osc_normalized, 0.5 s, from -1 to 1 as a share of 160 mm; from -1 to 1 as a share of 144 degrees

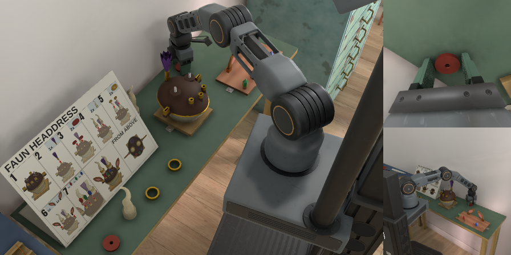R 535 -360 13, 0 0 -100, -74 67 0, 54. Base. Camera 32 754 1152, 24 -58 -78, -92 -38 0

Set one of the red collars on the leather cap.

[-0.008, 0.004, 0.087, 0.000, 0.000, 0.000, 0.28, 0.000, 0.000, 0.000]
